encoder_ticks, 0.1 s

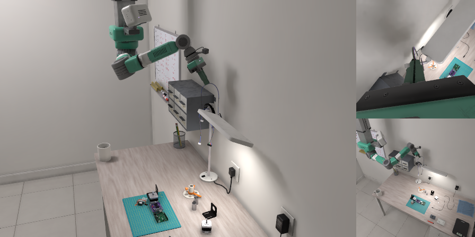R joints 20 89 -65 87 -102 83 17, 588 269 573, 36 40 -84, 74 -67 0, 2. Torso joints 285. Base. Camera 2054 -397 1008, -88 31 -36, 33 94 0
2278,3066,1303,3035,890,2997,2236,2,285,0,0,2048

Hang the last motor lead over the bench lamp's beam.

2285,3021,1267,3053,861,2986,2238,5,287,0,0,2048
